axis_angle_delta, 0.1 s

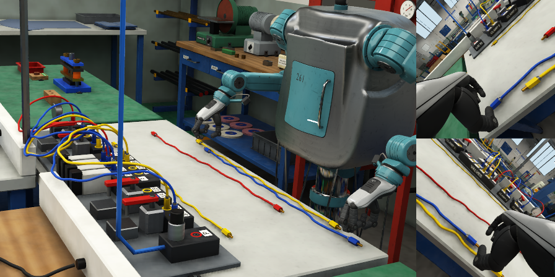R 242 -380 39, -2 0 -100, 100 0 -2, 15, tips 17 26 106, 17 68 107, 7 43 74. L 244 399 32, -2 0 -100, -100 -3 2, 15, tips 17 -26 107, 17 -68 108, 7 -43 74. Base. Camera 1220 1417 633, -46 -84 -28, -88 46 6

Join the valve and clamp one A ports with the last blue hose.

right position: 0.5 1.8 -1.7; rotation: 0.08 1.00 -0.05 1.4; gripper: 1.1; thumb: 0.0 0.3 -0.1; index: 0.0 -0.3 -0.1; middle: -0.1 0.0 0.0
left position: 0.2 -1.0 -2.2; rotation: -0.03 0.55 0.84 2.7; gripper: 1.2; thumb: 0.0 -0.2 0.0; index: 0.0 0.2 0.0; middle: 0.0 0.0 -0.1
base: 0.0 0.0 0.0
